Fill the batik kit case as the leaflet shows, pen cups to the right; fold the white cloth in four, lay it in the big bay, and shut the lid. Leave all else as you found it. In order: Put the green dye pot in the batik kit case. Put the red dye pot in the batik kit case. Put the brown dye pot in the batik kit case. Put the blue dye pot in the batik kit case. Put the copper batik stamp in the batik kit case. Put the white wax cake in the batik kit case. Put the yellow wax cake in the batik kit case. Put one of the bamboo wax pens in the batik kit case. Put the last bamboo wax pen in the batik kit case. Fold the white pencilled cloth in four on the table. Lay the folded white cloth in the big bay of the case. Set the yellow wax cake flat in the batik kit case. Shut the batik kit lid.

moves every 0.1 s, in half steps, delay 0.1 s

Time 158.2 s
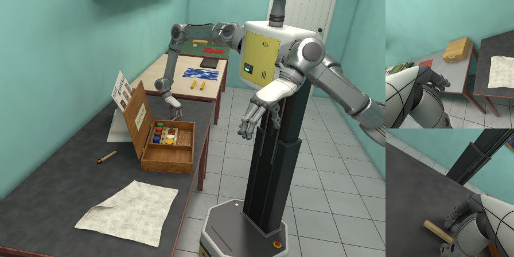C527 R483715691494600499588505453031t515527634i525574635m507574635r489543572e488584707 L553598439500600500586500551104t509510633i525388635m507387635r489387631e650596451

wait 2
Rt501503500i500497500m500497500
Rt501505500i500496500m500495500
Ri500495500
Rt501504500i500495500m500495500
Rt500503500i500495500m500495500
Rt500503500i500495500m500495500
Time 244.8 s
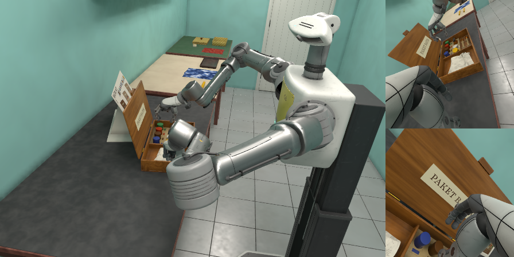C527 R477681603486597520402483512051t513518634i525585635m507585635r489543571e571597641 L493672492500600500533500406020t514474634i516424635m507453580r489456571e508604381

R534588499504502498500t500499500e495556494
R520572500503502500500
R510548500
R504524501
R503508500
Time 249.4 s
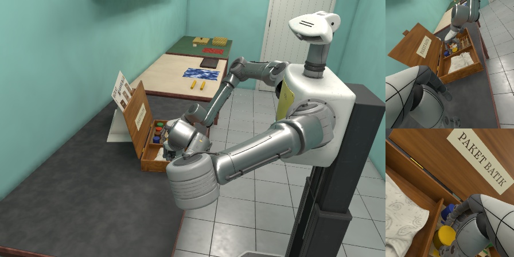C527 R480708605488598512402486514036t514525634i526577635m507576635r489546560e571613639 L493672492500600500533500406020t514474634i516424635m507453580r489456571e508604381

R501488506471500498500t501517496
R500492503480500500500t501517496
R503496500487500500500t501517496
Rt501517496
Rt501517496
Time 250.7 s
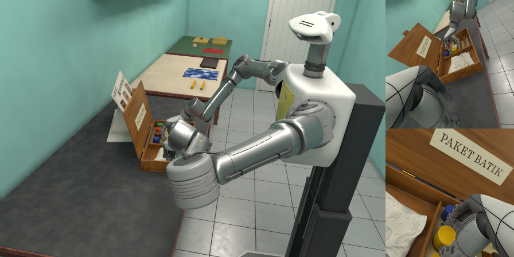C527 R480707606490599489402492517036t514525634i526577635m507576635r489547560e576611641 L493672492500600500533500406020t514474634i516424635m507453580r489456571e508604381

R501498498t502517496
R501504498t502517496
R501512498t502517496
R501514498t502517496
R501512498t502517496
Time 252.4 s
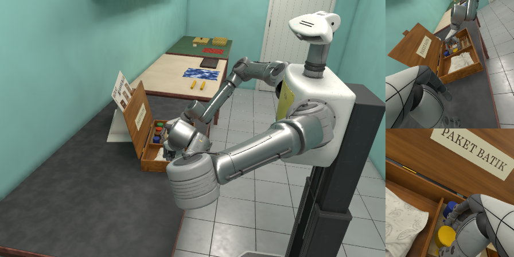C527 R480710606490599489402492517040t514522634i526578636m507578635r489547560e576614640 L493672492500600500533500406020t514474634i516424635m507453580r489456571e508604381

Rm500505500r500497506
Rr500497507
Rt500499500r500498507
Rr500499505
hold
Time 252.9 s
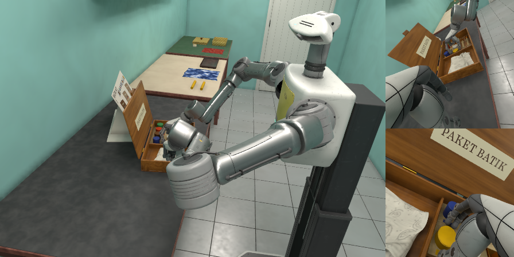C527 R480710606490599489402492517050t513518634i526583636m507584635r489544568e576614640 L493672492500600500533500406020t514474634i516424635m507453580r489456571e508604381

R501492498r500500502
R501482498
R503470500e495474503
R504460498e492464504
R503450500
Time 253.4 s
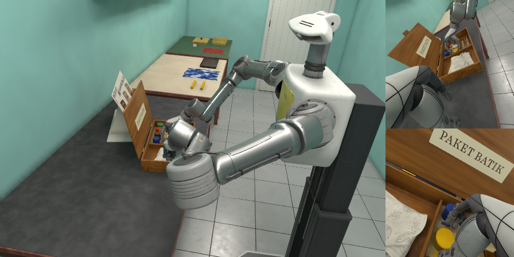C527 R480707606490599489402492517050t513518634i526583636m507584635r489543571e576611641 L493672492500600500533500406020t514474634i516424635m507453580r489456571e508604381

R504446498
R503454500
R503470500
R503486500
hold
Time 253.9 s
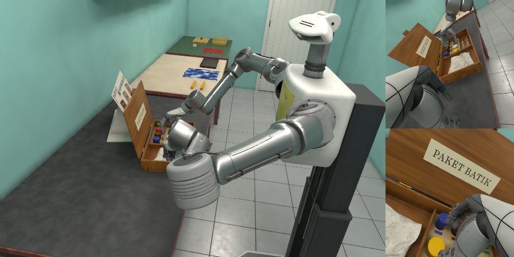C527 R481696607490599489402492517050t513518634i526583636m507584635r489543571e578601643 L493672492500600500533500406020t514474634i516424635m507453580r489456571e508604381

hold
R501486498t500502500i500498500m500498500
R497470498t501505500i500494500m500495500
R488446496502498501500t501508500i500491500m500492500
R475426496503496502500t502510500i500494500m500490500
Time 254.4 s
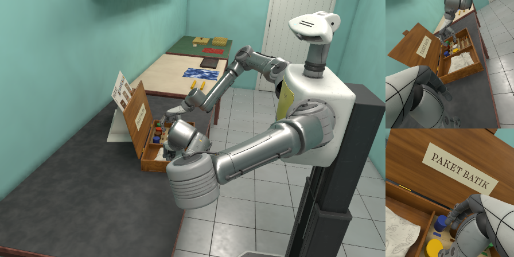C527 R480691607490599489402492516043t514521634i526579636m507581635r489543571e578596643 L493672492500600500533500406020t514474634i516424635m507453580r489456571e508604381

R461416495506496502500t501509500i500494500m500495500
R451410495508496503500t500503500i500495500m500495500e470448489
R448406492506494505500t500502500e467444487
R452404493506494505500t500503499i499497499m500497499r500500499e474448488
R461400495506496505500t500500501i499500500m500499500r500501500
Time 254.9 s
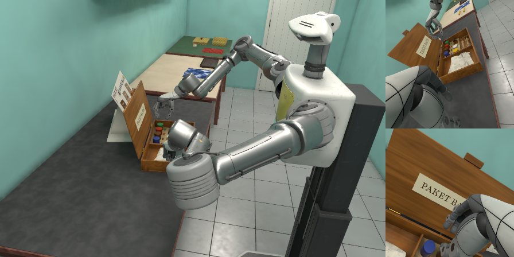C527 R467668606487599493401488511026t515529634i526571636m507571635r489543571e572582641 L492671492500600500533500406020t514474634i516424635m507453580r489456571e508604381

R467400494506496505500t500501500i500499500m500499500r500501500
R469396494505496506500t500506498i500497499m499497499r500500499
R468398495503496505500t500501500i501500500m499500500r500499500
R458404492505496504500m500501500
R443412491505496504500i500502501r500500501e458462475
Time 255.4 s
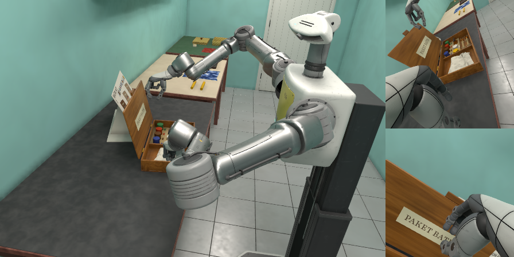C527 R458643605483598496402483507019t516534633i525568635m506569634r489544571e571572639 L493672492500600500533500406020t514474634i516424635m507453580r489456571e508604381

R428428492504496501500
R415444492504496501500
R413466491504498501500
R421484491504498501500
R447502494
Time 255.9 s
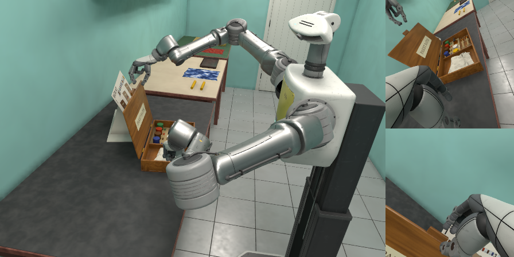C527 R436626603483598499402483503024t515531634i526570636m507571635r489544572e553565628 L492672492500600500533500406020t514474634i516424635m507453580r489456571e508604381

R475514496
R496512499
hold
R503498500
hold
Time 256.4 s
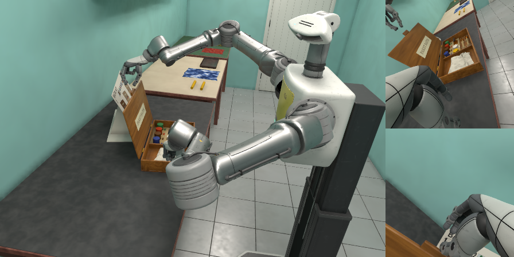C527 R430628603482598500402482502024t515531634i526570636m507571635r489544572e549567627 L493672492500600500533500406020t514474634i516424635m507453580r489456571e508604381

R502502497t500502500i500498500m500499501
R507512498t500504499m500499500e495502496
R511522499t501508498i500496499m500497499r500500498
R516532500t500499500i500500499m500499500r500500499
R517540498t500498501i500501500r500500501
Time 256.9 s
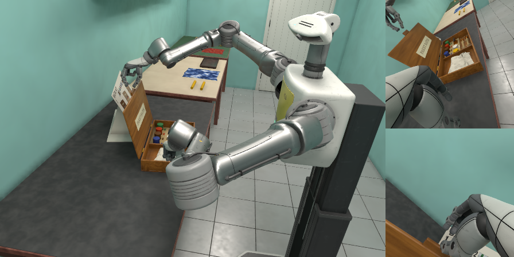C527 R431631603482598500402482502018t516535634i526568635m507569635r489544571e550567627 L492672492500600500533500406020t514474634i516424635m507453580r489456571e508604381

R517534498r500500501
R520520498500500503500
R534504499499500507500
R552496498501500511500
R575490498500500516500i500499500m500499500
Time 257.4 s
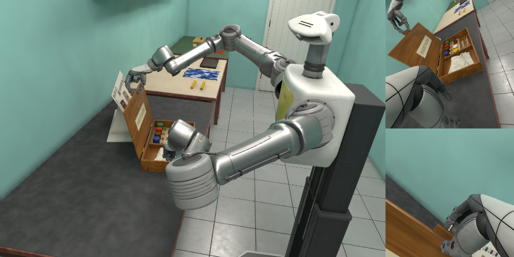C527 R436638603480598500402480502021t516533635i526569636m507570636r489544571e554573631 L492672492500600500533500406020t514474634i516424635m507453580r489456571e508604381

R591492497500500520500
R598498498498498522500
R599506496498498522500e589520532
R599516496500500520500e589514526
R598522495500500520500
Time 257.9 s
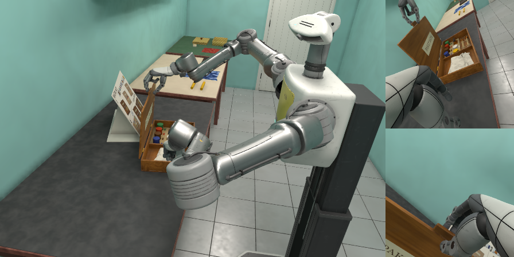C527 R459637603462592501408462502020t516533635i526569636m507569636r489544571e578578642 L493672492500600500533500406020t514474634i516424635m507453580r489456571e508604381

R595530495500498520500
R592536496500498520500
R589544496498498519500
R588552495499498517500
R582558496500500516500
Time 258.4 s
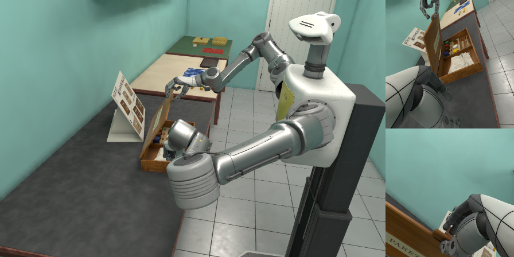C527 R483645602444583501417444502020t516532635i526568636m507569636r489544571e599581645 L493672492500600500533500406020t514474634i516424635m507453580r489456571e508604381

R576564496500500516500
R571570497499500517500t500501499e503530505
R567576499499500517500e496544505
R560580498500500516500e496562505
R554584499500500516500
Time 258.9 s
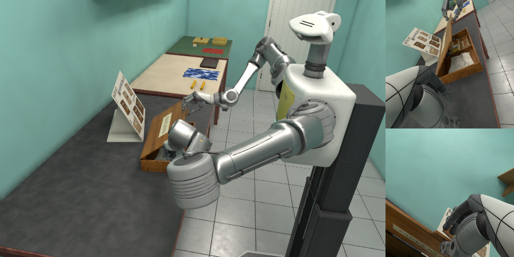C527 R503662601431573502428431502021t515531634i526568636m507569636r489544571e603588646 L493672492500600500533500406020t514474634i516424635m507453580r489456571e508604381

R547588499500500516500
R541590496500500516500t500503500
R532588497500500516500
R525584497500500516500
R518570496501500511500e490574484
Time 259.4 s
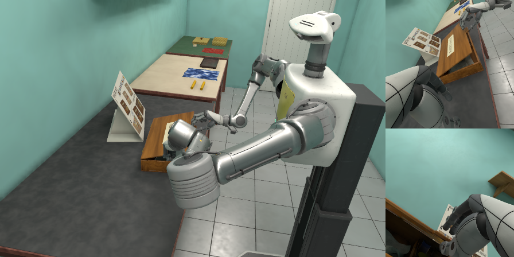C527 R515688601420559501441420501021t515532635i526568636m507569636r489544571e602616644 L493672492500600500533500406020t514474634i516424635m507453580r489456571e508604381

R512556497501500508500t501503499e487558485
R507540498501502506500
R504528498501502506500
R504520498
R503514500
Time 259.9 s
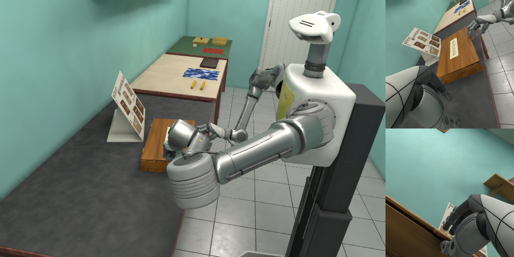C527 R517701601415553502447415501020t516533634i526568636m507569636r489544571e601628641 L493672492500600500533500406020t514474634i516424635m507453580r489456571e508604381

R501506498500500500500t500501500
Rt500499501
Rt500498501
hold
R504498498t500498500i500501500m500501500
R511498499t499495500i500505500m500504500
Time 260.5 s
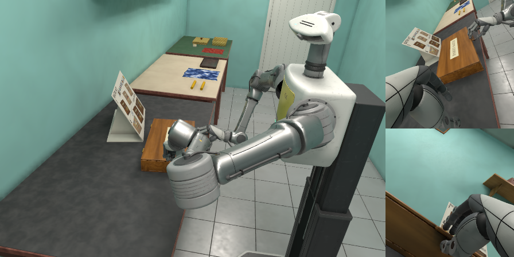C527 R517702601415553502447415502019t516533635i526568636m507569636r489544571e601628641 L493672492500600500533500406020t514474634i516424635m507453580r489456571e508604381

R524496498t499492500i500508500m500508500
R544490499t498490500i500510500m500510500
R561480500t498490500i500510500m500511500
R575464505t498489500i500511500m500511500
R579448509t498489500i500511500m500511500
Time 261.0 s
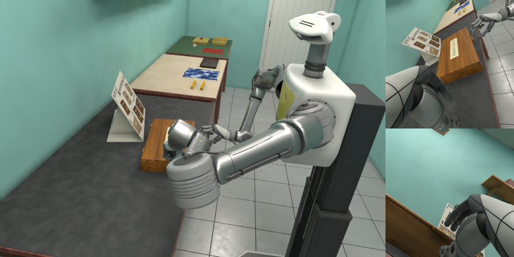C527 R526701601415553502447415501041t514522635i526579636m507580636r489544571e605625642 L493672492500600500533500406020t514474634i516424635m507453580r489456571e508604381

R569440509i500508500m500508500
R555440507
R538454507e507454508
R522470504e501468506
R509484502
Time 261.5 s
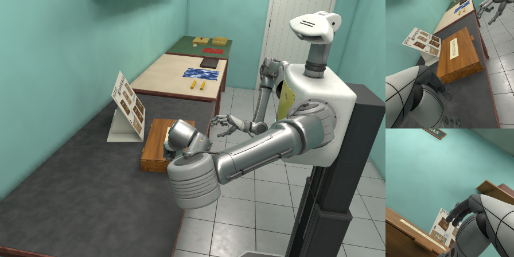C527 R542687604415553502447415501063t512511635i526591636m507591636r489544571e613610645 L493672492500600500533500406020t514474634i516424635m507453580r489456571e508604381

hold
hold
hold
hold
hold
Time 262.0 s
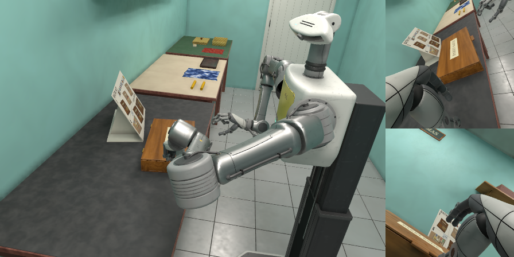C527 R543685604415553502447415502064t512511635i526591636m507591636r489544571e613608645 L493672492500600500533500406020t514474634i516424635m507453580r489456571e508604381

hold
hold
hold
hold
hold
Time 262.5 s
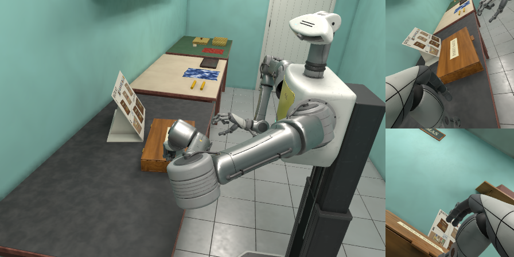C527 R543685604415553502447415501064t512511635i526591636m507591636r489544571e613608645 L493672492500600500533500406020t514474634i516424635m507453580r489456571e508604381

done
